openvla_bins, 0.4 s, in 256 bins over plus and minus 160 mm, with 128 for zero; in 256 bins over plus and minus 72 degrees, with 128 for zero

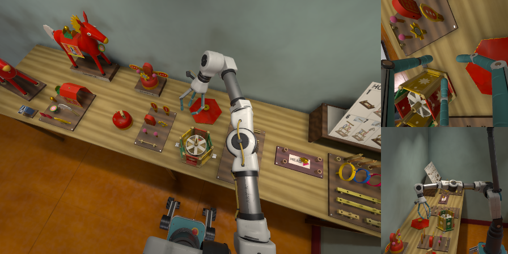R -12 -98 920, -34 59 74, 89 -5 45, 54, tips 0 -33 200, 29 17 200, -29 17 200. Base. Camera 934, 0 -41 -91

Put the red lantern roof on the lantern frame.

177 111 156 151 143 121 79 128 128 128 128 128 128 128 128 128 128 128 128
